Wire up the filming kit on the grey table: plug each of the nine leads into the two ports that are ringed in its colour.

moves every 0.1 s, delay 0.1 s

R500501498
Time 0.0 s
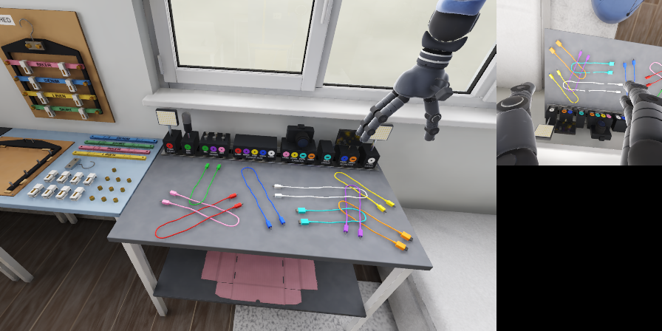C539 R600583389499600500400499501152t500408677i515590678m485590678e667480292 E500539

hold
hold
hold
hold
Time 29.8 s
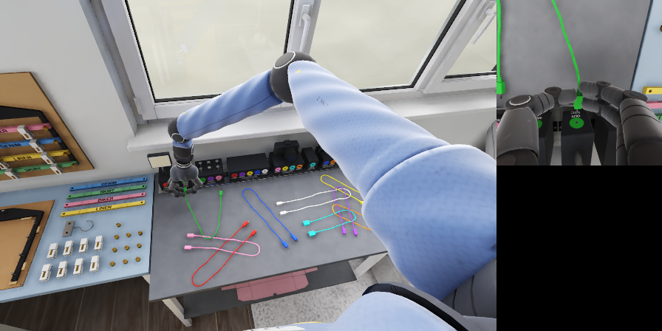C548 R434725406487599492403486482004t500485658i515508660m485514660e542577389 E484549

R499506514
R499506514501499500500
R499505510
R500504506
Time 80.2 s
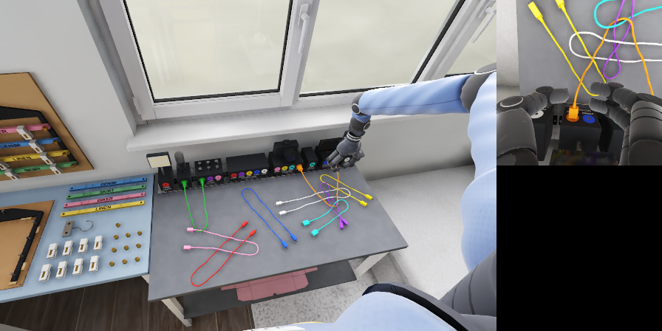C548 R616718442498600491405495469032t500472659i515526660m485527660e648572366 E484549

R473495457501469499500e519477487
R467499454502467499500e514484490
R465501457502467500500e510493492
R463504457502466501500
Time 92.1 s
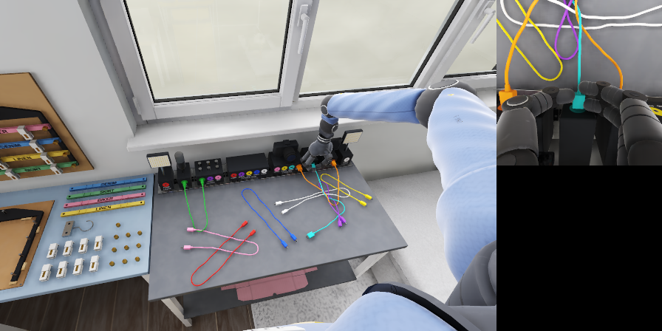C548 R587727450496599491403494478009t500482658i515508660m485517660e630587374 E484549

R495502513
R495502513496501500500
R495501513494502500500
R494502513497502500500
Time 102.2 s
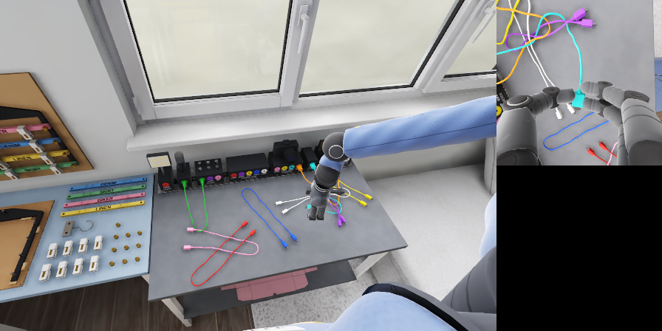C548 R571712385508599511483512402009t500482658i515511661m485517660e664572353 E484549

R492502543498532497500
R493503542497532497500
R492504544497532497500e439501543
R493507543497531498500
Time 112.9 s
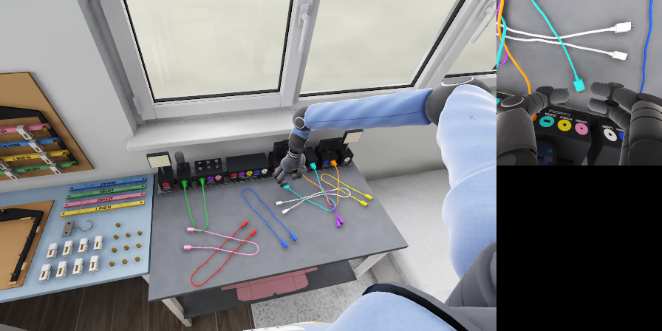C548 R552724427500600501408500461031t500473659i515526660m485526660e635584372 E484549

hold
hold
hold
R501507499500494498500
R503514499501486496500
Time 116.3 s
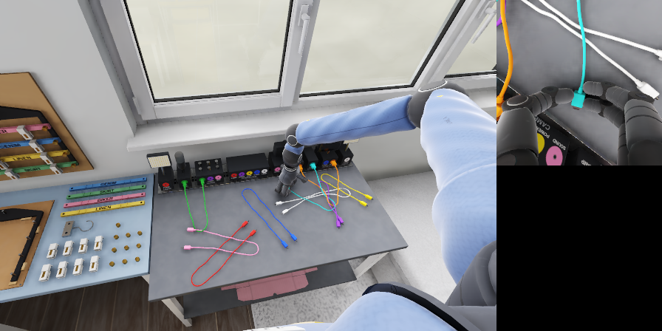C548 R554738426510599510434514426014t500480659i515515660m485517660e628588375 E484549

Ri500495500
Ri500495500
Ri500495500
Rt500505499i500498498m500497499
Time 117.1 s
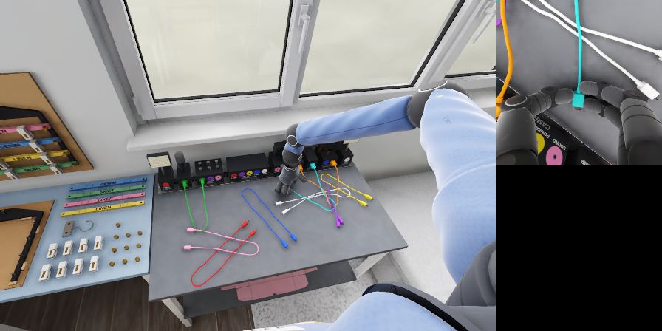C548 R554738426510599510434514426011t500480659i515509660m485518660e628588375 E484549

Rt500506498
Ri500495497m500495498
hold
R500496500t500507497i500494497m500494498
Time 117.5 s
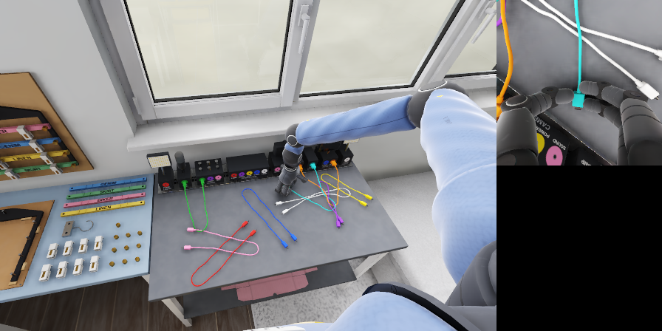C548 R554738426510599510434514426011t500480659i515509661m485517660e628588375 E484549

R500486500
R500479500500502500500t500508496i500493496m500493497
R500478500499505499500
R501481500498512498500t500509496i500492496e474486516
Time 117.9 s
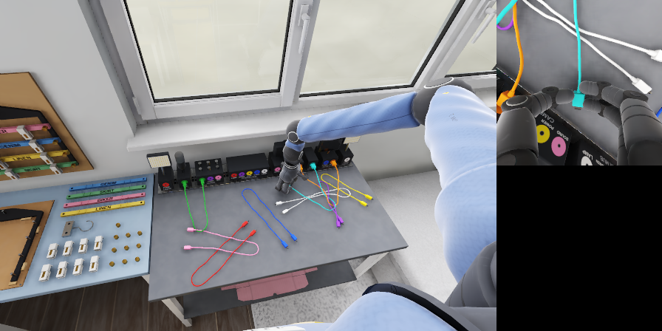C548 R554733426510599510433514427010t500481659i515509661m485517660e630585374 E484549

R502484502498518497500
R504485504497523496500t500510495i500491495m500492496
R507485506496526496500
R510488508495527496500t500511494i500490494m500491495
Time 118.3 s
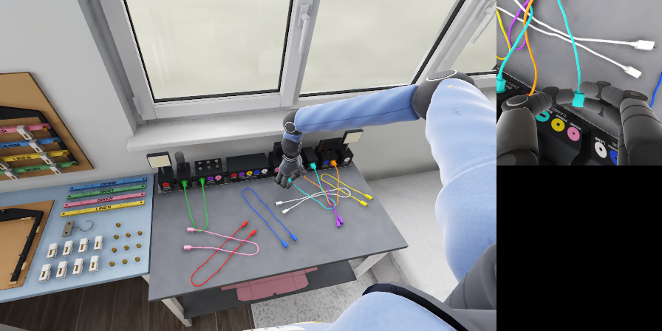C548 R554725426514599506422515440010t500481659i515509661m485517660e628582376 E484549

R512495509496524497500
R513501510497518498500
R514505512498512499500t500512494i500489494m500489495
R510508514498506499500
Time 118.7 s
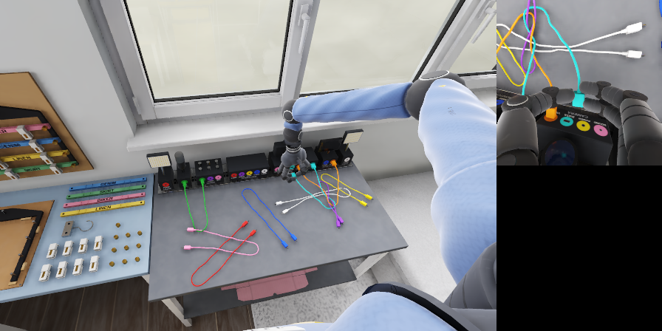C548 R560721430519598494405516473010t500481659i515509661m485517660e624584377 E484549

R505511515t500513493i500488493e466498514
R501509511
R501506506t500514492m500488494
hold
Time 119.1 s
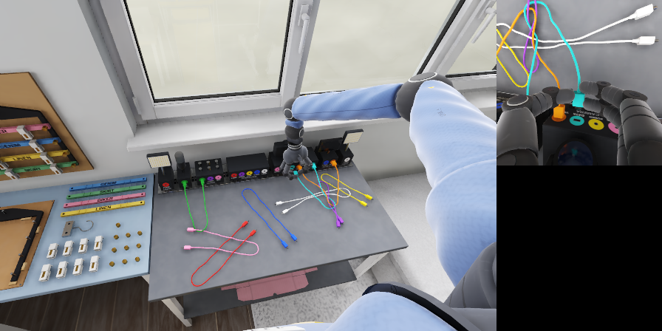C548 R563724435519598491404517477009t500481659i515509661m485517661e620585379 E484549

Rt500515492i500487492m500487494
hold
R499503503501500501500t500516491i500486491m500486493
R498504507502500503500
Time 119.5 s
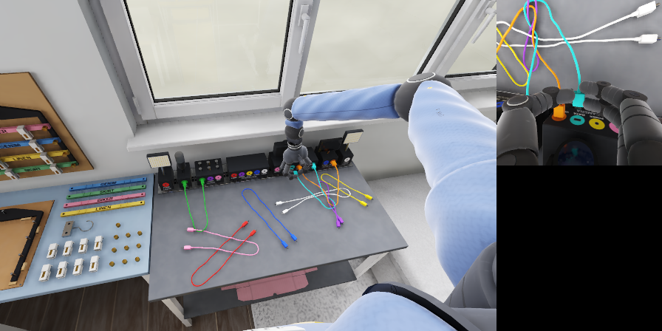C548 R563724435519598491404517477009t500482659i515509661m485517661e619586379 E484549

R499505510502500504500
R499506511502500505500t500517490i500485490m500485492
R498506509502500504500
R498505506
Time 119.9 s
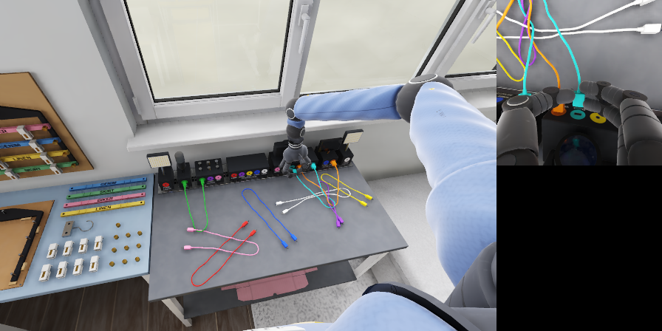C548 R562725439515599494403513478009t500482658i515509661m485517661e621586378 E484549

R499504505t500518489i500483489m500484491
R499503505
R499503504
R499502504t500519489m500483491
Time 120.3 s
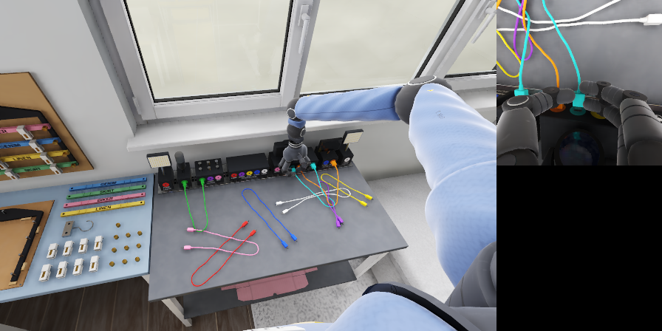C548 R561726442513599495403512478009t500482658i515509661m485517661e620587378 E484549

R499502503501500503500
R500502503500500507500t500520488i500482488m500482490
R500503502501500502500
R499503502503500492500t500521487i500481488m500481490
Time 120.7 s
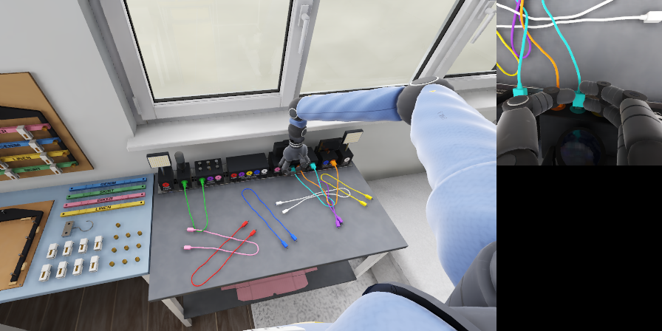C548 R561726443510599496403508478009t500482658i515509662m485517661e622587378 E484549

R497503503503500491500
R497502504502500498500
R500502504500500504500i500480486m500480489
R501502504
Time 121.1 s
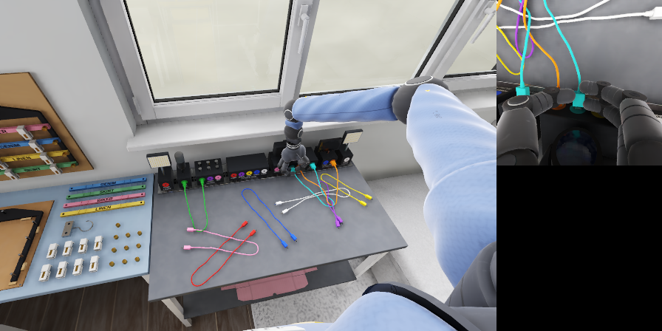C548 R561727443516599499404516478009t500482659i515509662m485517661e620588379 E484549

R500502504499500503500
hold
hold
R498501506499500500500
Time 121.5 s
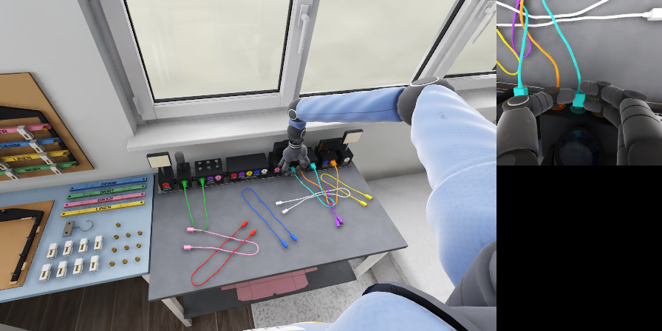C548 R561727443512599499403512478009t500482659i515509662m485517661e621588378 E484549

R497500507498500500500
R497500508497500501500
R497500509497500502500
R497501508500501498500
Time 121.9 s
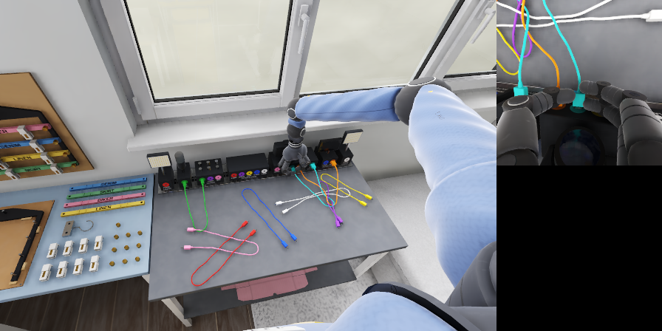C548 R561726444512599496403511477009t500482659i515509662m485517661e620588379 E484549

R497502508504500494500
R497503507506500497500
R497503508505500502500e491490506
R499502508500500505500e487490508
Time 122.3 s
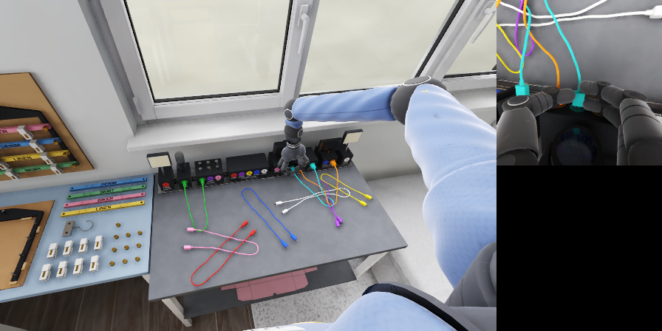C548 R561727444516599500404516478009t500482659i515509662m485517661e619588380 E484549

R499501508496501505500
R497501507496501502500
R497501507499501499500
hold
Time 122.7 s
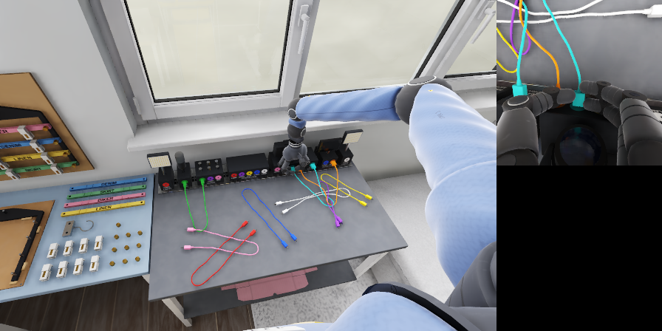C548 R561727445512599498403511477009t500482659i515509662m485517661e620587379 E484549

R497501506
hold
hold
R497501508498502499500
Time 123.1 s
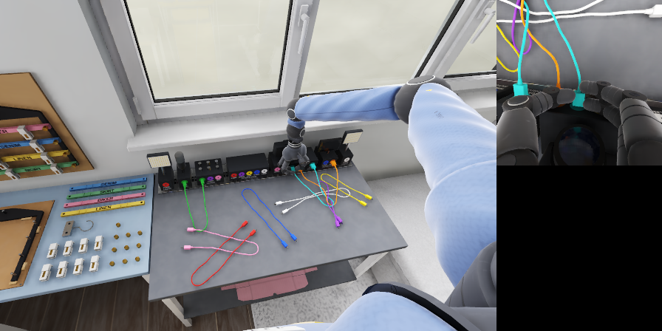C548 R561727445513599499404512477009t500482659i515509662m485517661e620587379 E484549

R497501510497502498500
R496501510500502498500
R496502510503502499500
R497502510501502501500
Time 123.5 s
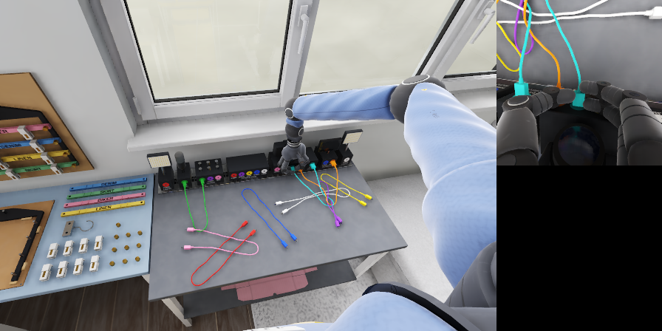C548 R561726445515599498404514476009t500482659i515509662m485517661e618587381 E484549

R497501510498503502500
R498501507
R498501504
R499501503
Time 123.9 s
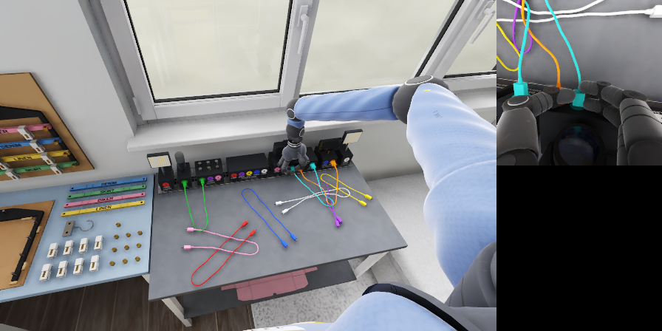C548 R561727445513599499404512476009t500482659i515509662m485517661e619587380 E484549

hold
R498501504
hold
R498501504499502501500
R498501505499500501500
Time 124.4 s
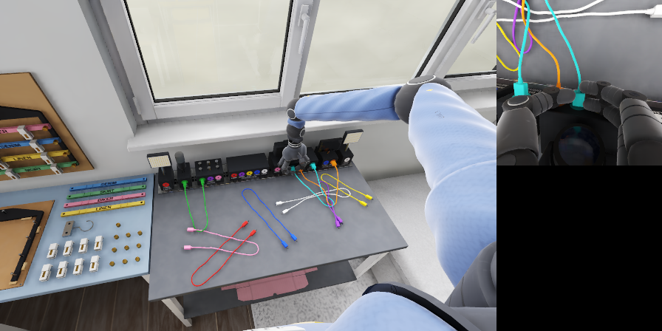C548 R561727445513599499404513476009t500482659i515509662m485517661e620587379 E484549

R498501507499499500500
R497501508499498500500
R497502509
R498502506
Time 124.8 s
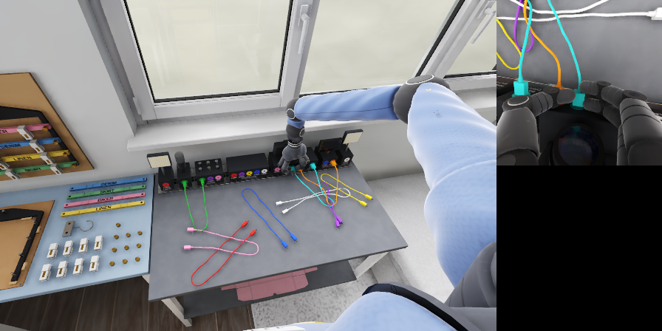C548 R561726445514599498405513473009t500482659i515509662m485517661e619587380 E484549

R499502504500501501500
R499502503
hold
hold
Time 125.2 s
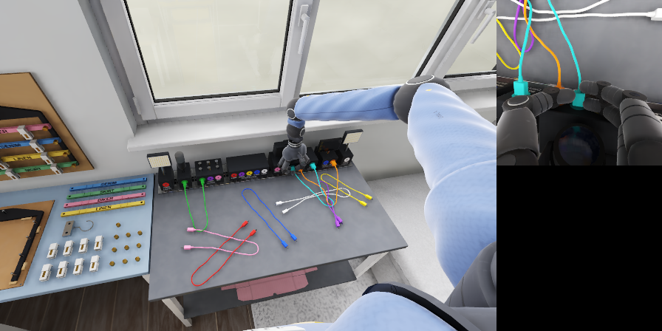C548 R561726445513599498404512473009t500482659i515509662m485517661e619587379 E484549

R499502501
R499502498
R500502498
hold
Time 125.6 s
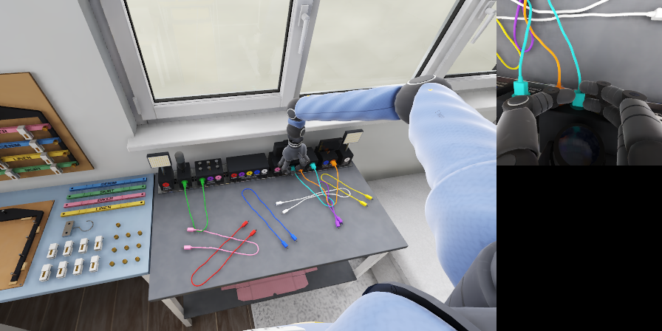C548 R561726444513599499404512473009t500482659i515509662m485517661e620587379 E484549

hold
R499502500t500519488i500483488m500483490
R499502501t500508494i500496493m500493495
Rt500496499i500511497m500505498
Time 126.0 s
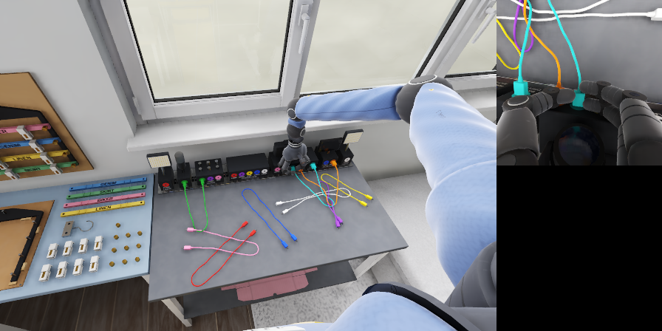C548 R561726444513599499404512473009t500482659i515509662m485517661e620587378 E484549

Rt500490501i500515498m500509499
Rt500488503i500517500m500510500
R500501498t500490503i500510501m500509501
R503495490t500492502i500503500m500506501
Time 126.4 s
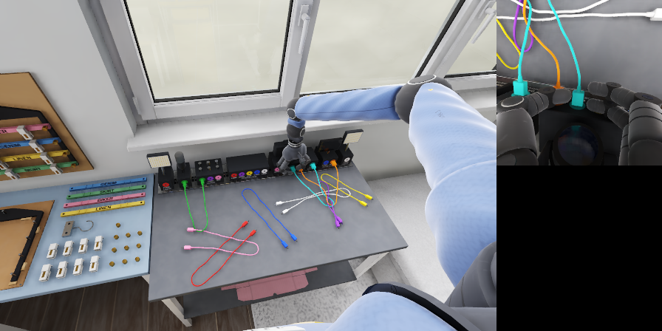C548 R561726444513599498404512473025t500476658i515523660m485523659e620587379 E484549

R506489481t500494501
R507484475500498501500t500499499m500499500
R506484474499493501500t500503499m500497500
R505486476499485502500t500504499e504478503
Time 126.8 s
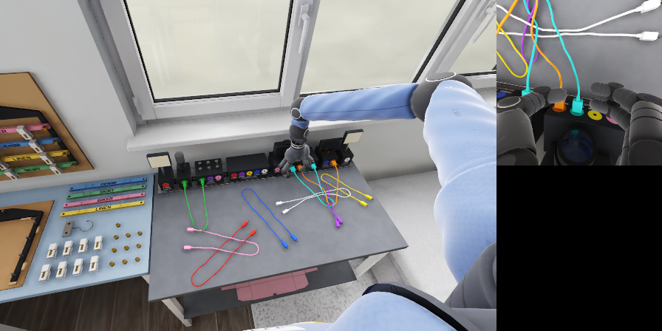C548 R563721436513599499405512471036t500469659i515526660m485528660e628584376 E484549

R502489477499478502500
R497492475499472503500
R492493473498468503500
R486497473498466503500
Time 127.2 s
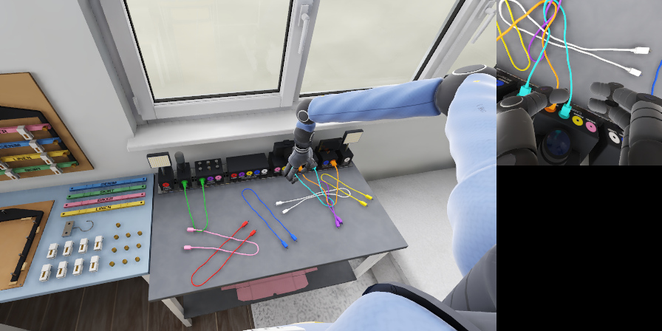C548 R563716428511599502416510446032t500472658i515526660m485526660e637577372 E484549

R481500476498465503500e482487513
R477505477497465503500
R477509479497466503500
R478514479497466503500
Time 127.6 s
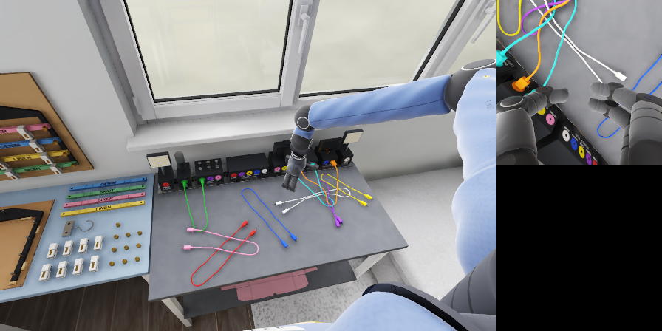C548 R554715417505600504458506409031t500472658i515526660m485526660e640574371 E484549

R480515480497465503500
R480516481497466502500e463497521
R482516483497470501500e460498522
R485514486497475501500e461498521
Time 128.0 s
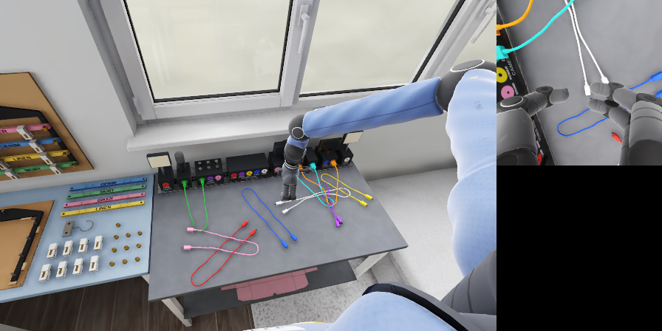C548 R545721409501600502506502400031t500472658i515526660m485526660e637575373 E484549

R489511489498481501500
R495507494499489501500
hold
hold
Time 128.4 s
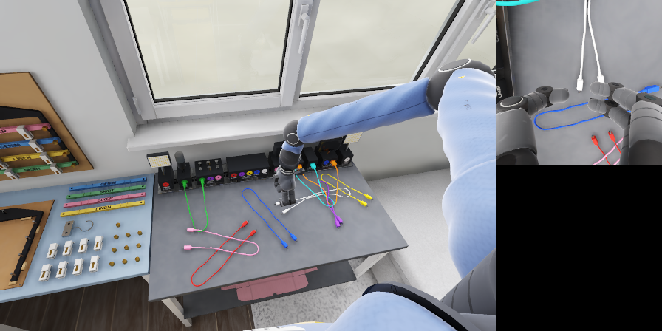C548 R542724405501600501528500404031t500472658i515526660m485526660e633576375 E484549

hold
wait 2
R499502501
hold
hold
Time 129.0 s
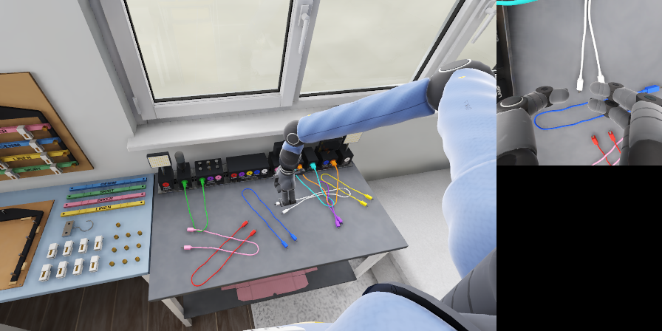C548 R541724405500600501528501404031t500472658i515526660m485526660e633576375 E484549

hold
Rt500499500
Rt500504498i500496498m500495498
Rt500502500i500497500m500497500
Rt500505499i500496499m500496499
Rt500511495i500491496m500491496
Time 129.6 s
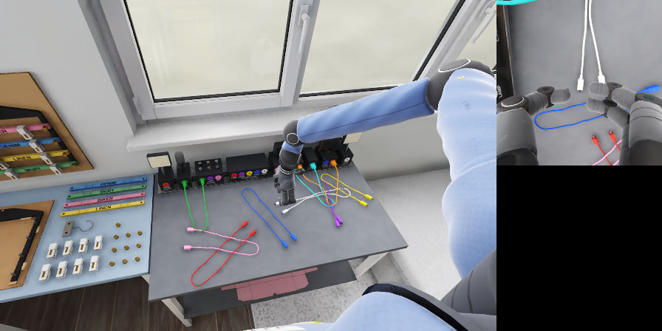C548 R541724405500600501528501404026t500474658i515523659m485523659e632576375 E484549

Rt500501500i500499500m500499500
Rt500504499i500496499m500496499
Rt500495504i500504503m500505503
Rm500504502
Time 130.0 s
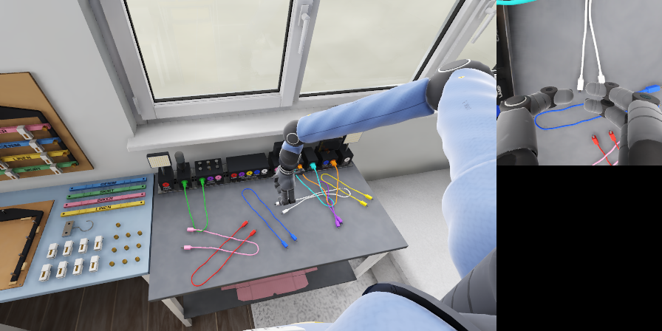C548 R541724405500600501528501404016t500480656i515519658m485518658e632576375 E484549

Rt500496502
hold
R502507500
R504517501499499500500
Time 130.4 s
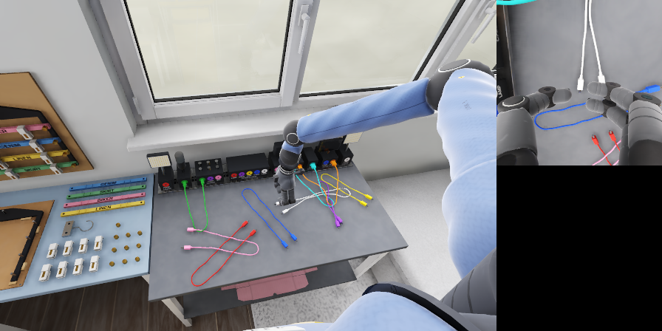C548 R541724405500600501528501404024t500476659i515522660m485522660e632576375 E484549

R505525501499498500500
R503528501500498500500
R503525500500498500500
R502520499
